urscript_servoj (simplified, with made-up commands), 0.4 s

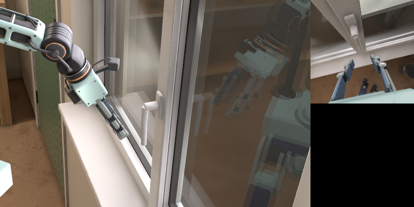R joints -28 -13 3 123 11 42 -20, 380 248 1231, 36 34 -87, 71 -71 1, 62. Torso joints 424. Camera 827 -662 1949, -30 79 -54, 92 39 6
servoj([-0.4875, -0.2335, 0.0501, 2.1415, 0.1847, 0.7312, -0.3559])
rq_move(141)
set_torso([0.424])

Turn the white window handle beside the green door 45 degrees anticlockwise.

servoj([-0.4927, -0.1305, 0.0681, 2.1160, 0.1821, 0.6521, -0.3416])
